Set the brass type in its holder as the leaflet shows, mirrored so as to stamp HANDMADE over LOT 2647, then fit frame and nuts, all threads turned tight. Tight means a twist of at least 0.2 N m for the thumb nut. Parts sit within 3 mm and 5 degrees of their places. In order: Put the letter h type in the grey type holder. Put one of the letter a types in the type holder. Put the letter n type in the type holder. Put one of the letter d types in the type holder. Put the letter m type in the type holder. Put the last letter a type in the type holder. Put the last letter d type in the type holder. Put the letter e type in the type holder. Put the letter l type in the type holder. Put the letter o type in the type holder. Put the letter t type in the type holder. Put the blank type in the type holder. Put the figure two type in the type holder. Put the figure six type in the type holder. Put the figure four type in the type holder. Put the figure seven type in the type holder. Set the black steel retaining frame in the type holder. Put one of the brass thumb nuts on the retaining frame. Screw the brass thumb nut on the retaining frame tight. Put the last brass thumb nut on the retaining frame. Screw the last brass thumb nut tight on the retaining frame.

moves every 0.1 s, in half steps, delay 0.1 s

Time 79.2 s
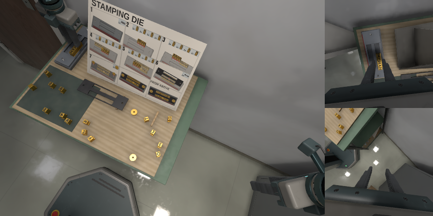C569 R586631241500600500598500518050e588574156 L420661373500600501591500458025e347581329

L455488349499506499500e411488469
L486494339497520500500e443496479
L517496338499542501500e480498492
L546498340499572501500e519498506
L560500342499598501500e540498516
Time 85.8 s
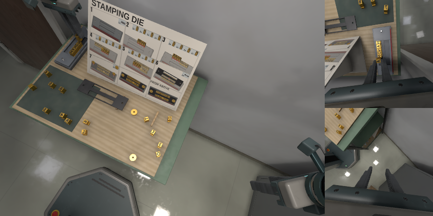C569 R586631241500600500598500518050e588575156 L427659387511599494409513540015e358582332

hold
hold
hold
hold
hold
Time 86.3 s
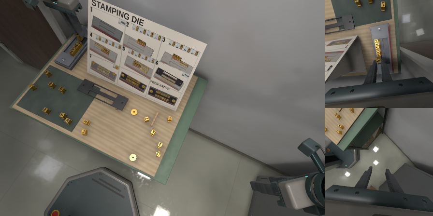C569 R585631241500600500598500518050e588575156 L428660388511599495410512541015e358582332

L499498499
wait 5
L500498497
hold
hold
L499498499
hold
hold
L497508500
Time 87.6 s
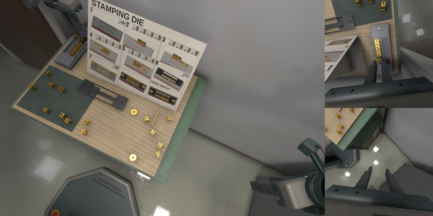C569 R585631241500600500598500518050e588575156 L428660388511599495410512541015e359582332

L497520500
L497528500
L497530500
L497524500
L497518500
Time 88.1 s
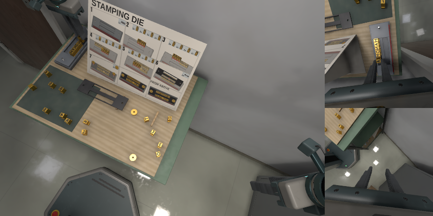C569 R585631241500600500598500518050e588575156 L428665388511599495410512541015e359585332

hold
L494504500
L494502500
L494502500500500503500
L496502499503500508500
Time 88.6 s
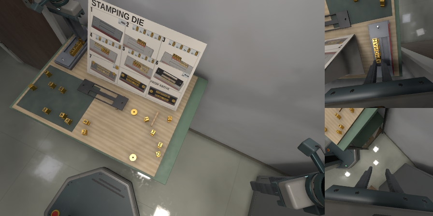C569 R585631241500600500598500518050e588575156 L427666389511599495410512541015e360586332

L499504499506500514500
L498506496509500517500
L500506494509500517500
L498504493
L495502490
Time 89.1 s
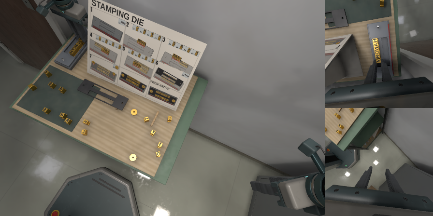C569 R586631241500600500598500518050e588575156 L428668388501600500409501542015e363585333

L497502492500500503500
L497502494
hold
hold
hold
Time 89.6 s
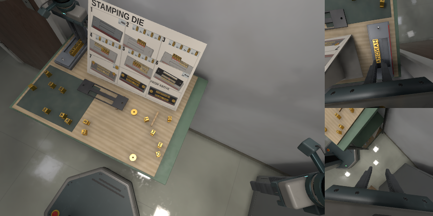C569 R585631241500600500598500518050e588575156 L427668388500600500409500542015e363585333

L497500497500500500510
L497498497500500500506
hold
hold
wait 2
L499488499
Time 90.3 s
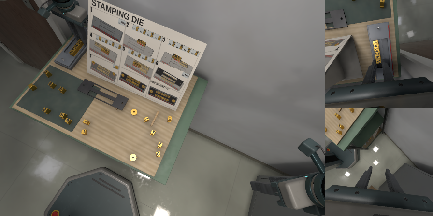C569 R585631241500600500598500518050e588575156 L427668387500600500409500542021e363585333

L499472499
L493462488500500500505e490474499
L482462469
L464466439
L446472403
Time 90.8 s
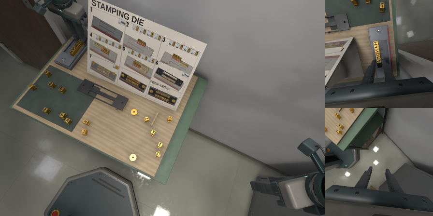C569 R586631241500600500598500518050e588575156 L425662384500600500409500542026e358581332

L435476371
L437482348e381484466
L468488338
L517494338
L567498346497504500500
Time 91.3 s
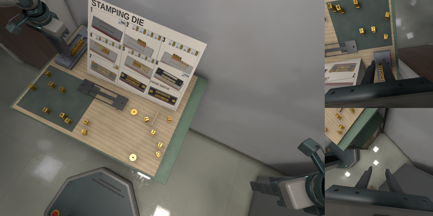C569 R585631241500600500598500518050e588574156 L417659356500600501409500542026e338578327

L601500356497508500500e572500523
L621498364497518500500e606496530
L630498370497528500500e624496531
L631498371499536499500e634500527
L632498374499542499500e644502522
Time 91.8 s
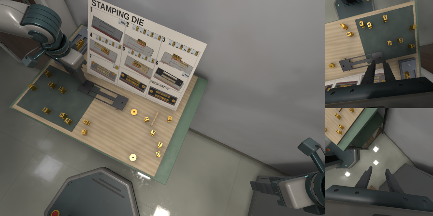C569 R586631241500600500598500518050e589574156 L438659332500600501414499551026e351577331

L632498374499544499500e652504513
L632498374499546499500e659504506
L630502373499546499500e665508496
L632498374499546499500e667506486
L632498374499546499500e669508475
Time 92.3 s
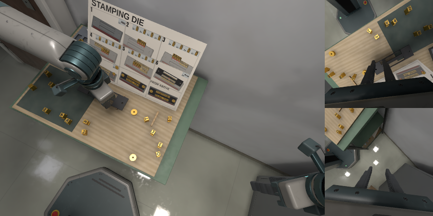C569 R586631241500600500598500518050e588575156 L464659308500600500433499574026e381577333

L632500374499546499500e673506462
L630500375499546499500e668508452
L630502375500546497500
L629510377500546497500
L626518380500544497500
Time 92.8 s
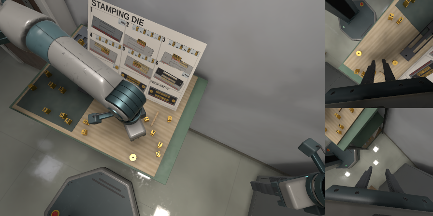C569 R586631241500600500598500518050e588575156 L493660281499600500463500593026e421579324

L611526393501540499500
L589532414501532499500
L557532441500522497500
L530522468
hold
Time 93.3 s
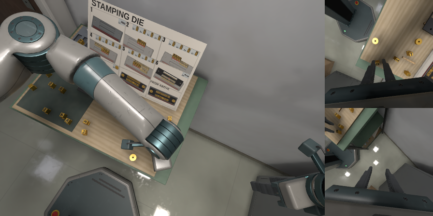C569 R586631241500600500598500518050e589574156 L510665266499600500482499598026e440583313

hold
L500498497500500500500
L499498499
hold
hold
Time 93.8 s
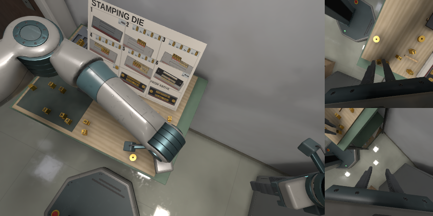C569 R586631241500600500598500518050e588574156 L511666265500600500483500599026e441584311

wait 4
L496498499
hold
hold
hold
L496508499
L496518499500498500500
L496526499
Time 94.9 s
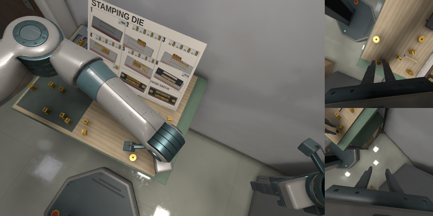C569 R586631241500600500598500518050e588574156 L511667265500600500483500599026e441585312

L497528497
L497524497
L499518499
L497510500e503506497
L497504500500500500474e501500499
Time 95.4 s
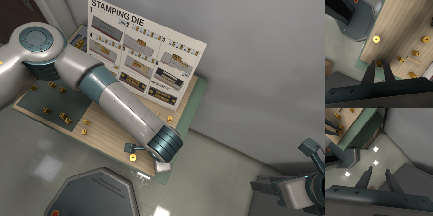C569 R586631241500600500598500518050e589574156 L511672265500600500482500598026e441588311

Le501500499
hold
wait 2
L497486500
L497472500
L499454499
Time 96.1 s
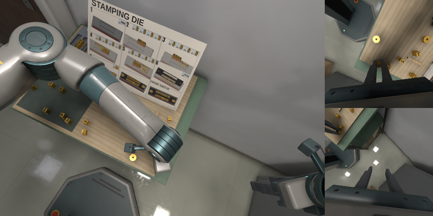C569 R586631241500600500598500518050e589574156 L511672265499600500482500598015e441588311

L494444500501498499500
L482440511501486499500
L465440525500470500500e467460527
L438448552500444500500e438464543
L413454575501418501500e413462555
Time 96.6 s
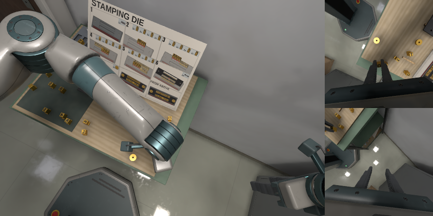C569 R586631241500600500598500518050e589574156 L508661267500600501473499596015e437580315

L393464591501400501500
L383474602503390503500
L382482606502384504500
L380490607502382504500
L379496609502382504500e367490543
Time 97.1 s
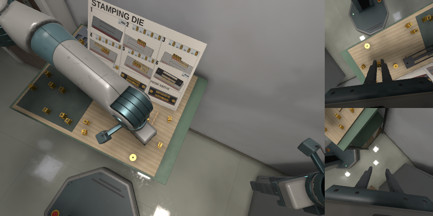C569 R585631241500600500598500518050e588575156 L487656286499600501417498556015e412576327

L381498610500382506500
L379498612500382506500
L381498613500382506500
L379498614500382506500
L378498616499382504500e360496506
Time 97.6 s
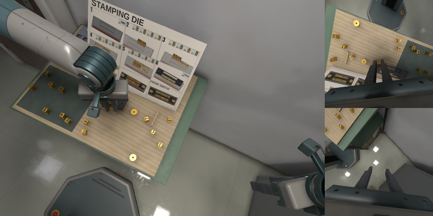C569 R586631241500600500598500518050e588575156 L464655308496600499402496479015e384575333

L377500617499382504500
L378498619499382504500
L378498619497382503500
L375498619497382503500
L374500620499382501500e383502476
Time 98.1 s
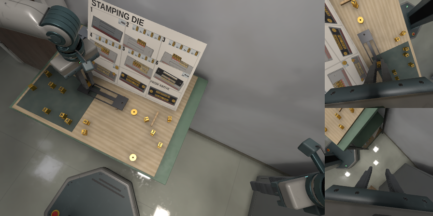C569 R585631241500600500598500518050e588574156 L443655329496600494442493419015e361575332

L378500624499382501500
L394498634499382501500
L417498644497382500500
L460500654497382500500e509508503
L501504657497384500500e560508518
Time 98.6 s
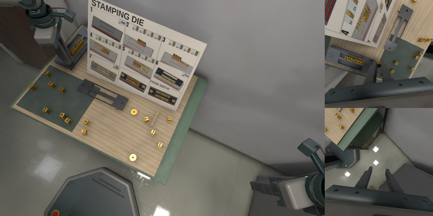C569 R585631241500600500598500518050e588575156 L421655355502600490519490402015e342576328

L533508655500386500500e596508527
L550514645500392500500
L549516620501410499500
L540518589504432498500
L524514553504458498500
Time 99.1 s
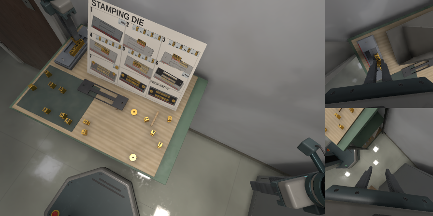C569 R586631241500600500598500518050e588575156 L425658384509599492581488443015e357579332

hold
hold
hold
hold
hold
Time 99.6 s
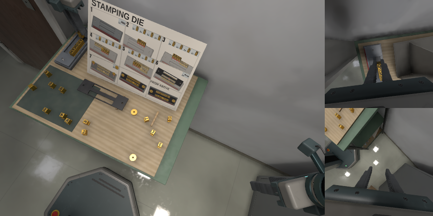C569 R585631241500600500598500518050e588575156 L428660391511599495590488458015e363580333

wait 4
L500498497
hold
hold
hold
L499508499
L500520500
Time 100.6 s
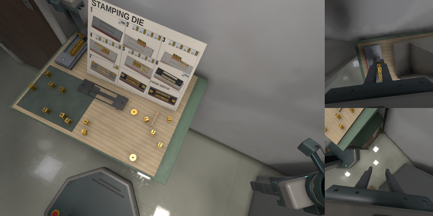C569 R585631241500600500598500518050e588575156 L429660391511599495590488458015e363581333

L500528500500498500500
L500530500
L499524499
L499518499
L496510499
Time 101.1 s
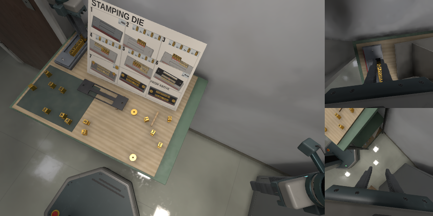C569 R585631241500600500598500518050e588575156 L429665391511599495590488459015e364583333

hold
L494502500
L494502500
L496502499502500507500
L497504497505500513500
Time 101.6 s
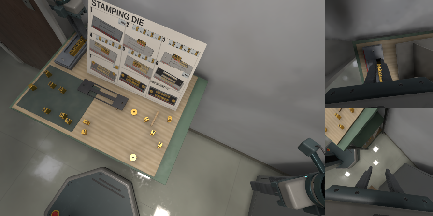C569 R585631241500600500598500518050e588575156 L429666392511599495590488459015e364584333

L498506496508500518500
L498506496509500517500e530488503
L498504493507500512500
L497502492
hold
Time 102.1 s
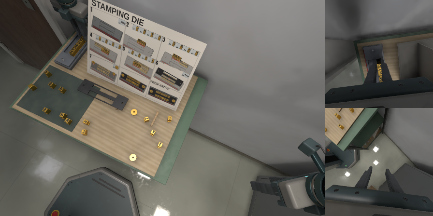C569 R586631241500600500598500518050e588574156 L429668391501600500591499459015e367582333

L497502494
hold
hold
L496502496499500501510
L497500497499500501506
hold
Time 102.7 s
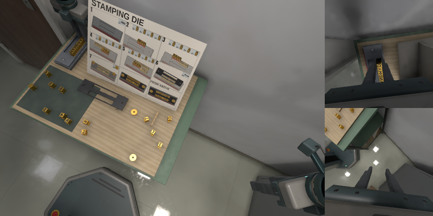C569 R585631241500600500598500518050e588574156 L429668390500600500591500459025e367582333

hold
hold
L499496499
L499488499
L497472497
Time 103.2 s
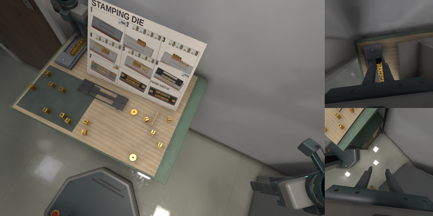C569 R585631241500600500598500518050e588574156 L429668390499600500591501459021e368582333

L493462488501500499504
L483462471
L466466443
L446470411e405474485
L432476382e383472476
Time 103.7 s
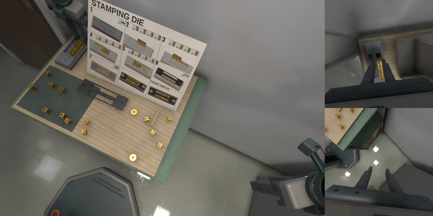C569 R586631241500600500598500518050e588574156 L425661384500600501591501459025e358577332

L427482361e374478467
L448488350e397484469
L484494345
L532498352496504499500
L576498363494512500500
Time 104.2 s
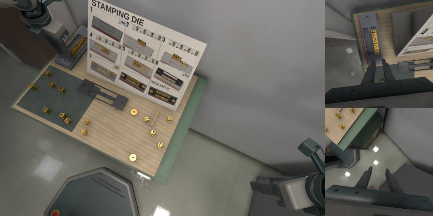C569 R585631241500600500598500518050e588574156 L417659359500600502591501459025e340574327

L606498375496526502500e583496525
L623498383497540500500e604494529
L628500387497552500500e621494528
L628498390499560499500e628500524
L629498391499564499500e639498518
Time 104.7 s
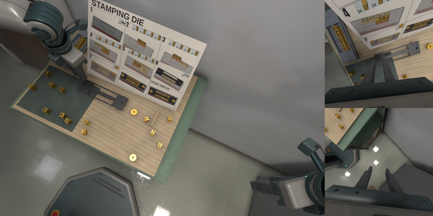C569 R586631241500600500598500518050e588574156 L441659333500600500577500436025e358573332

L629498391499566499500
L629500391499566499500
L629498391499566499500
L629498391499566499500e654502488
L629498391500566500500
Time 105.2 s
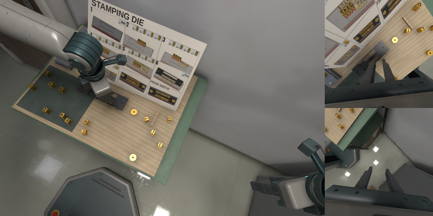C569 R586631241500600500598500518050e588575156 L467659312499600500541500409025e387573333

L631498392501566499500
L631498392500566497500
L628500392500566497500
L628504392500566497500e647512443
L625510393500564497500
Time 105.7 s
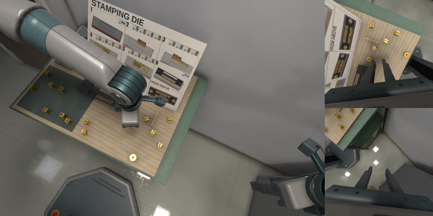C569 R586631241500600500598500518050e588574156 L491659293499600500501500400025e412574327

L624518394499564499500
L609526407499556499500
L587532425500544497500
L558530450500530497500
L530520474
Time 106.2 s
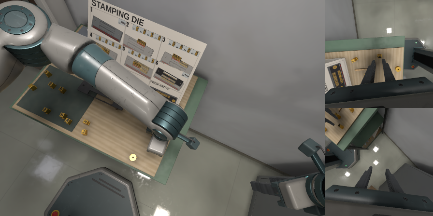C569 R586631241500600500598500518050e588575156 L513664275499600499463499407025e438579314

L512508490501508499500
hold
hold
hold
hold
hold
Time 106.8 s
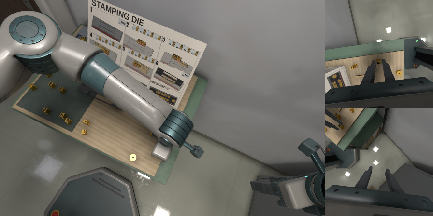C569 R586631241500600500598500518050e588575156 L516666273500600500458500409025e442581311

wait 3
L494498500
hold
hold
L497498500
hold
hold
L499508499500498500500
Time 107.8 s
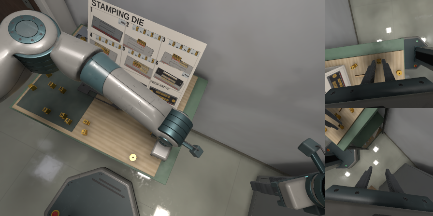C569 R586631241500600500598500518050e588575156 L516666273500600500459500409025e442581311

L499518499
L499528499e504516496
L499530499e504516496
L499526499
L499520499
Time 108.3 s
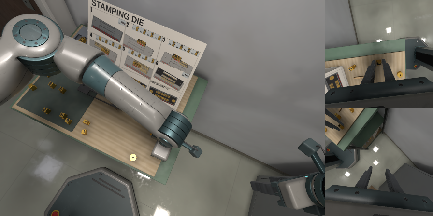C569 R586631241500600500598500518050e588574156 L516670273500600500459500409025e442583311

hold
L497504500501498499475
hold
L496498499
hold
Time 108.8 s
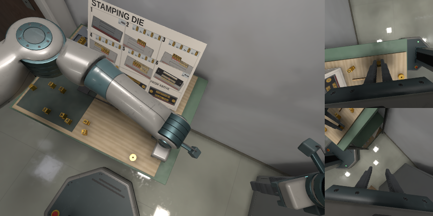C569 R586631241500600500598500518050e589574156 L516672273500600500460500408015e443584311

L497496500
L497486500
L499472499
L499454499
L494442500
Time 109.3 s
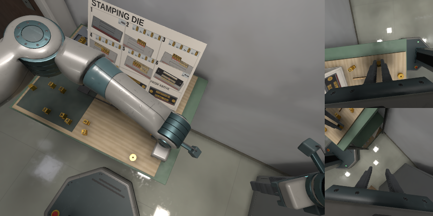C569 R586631241500600500598500518050e589574156 L516670273500600500460500408015e442583311

L479438513499496501500
L460442528497488500500
L428448556497476500500e427464549
L401454583497466500500e396468564
L377464602496458502500e371470571
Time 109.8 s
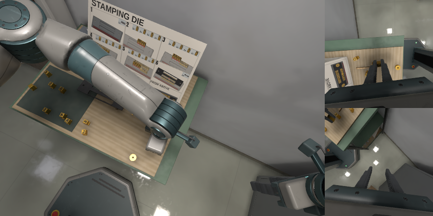C569 R586631241500600500598500518050e589574156 L510659278500600500467500405015e436577315

L364474611496454502500
L358484614496452502500
L357490615496452502500
L355496617496452502500e336500544
L355498617496452502500e336498532
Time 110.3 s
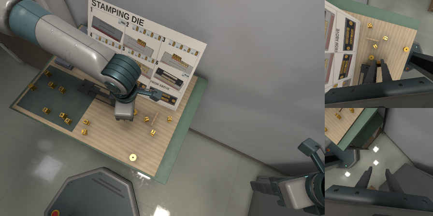C569 R585631241500600500598500518050e588574156 L484655301501600497498497400015e407573329

L354498618496452502500e338498521
L354498615496452502500e339502511
L355498617497452500500e340504501
L354498615497452500500e346506492
L354500615497452500500e351506484
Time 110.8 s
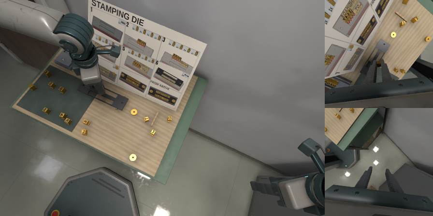C569 R585631241500600500598500518050e588574156 L455655324502600494531494405015e373573333

L353500617497452500500e365508478
L354500618497452500500e370508472
L360498621499450499500e390508471
L379498633499450499500e419510476
L407500646499450499500e460512487
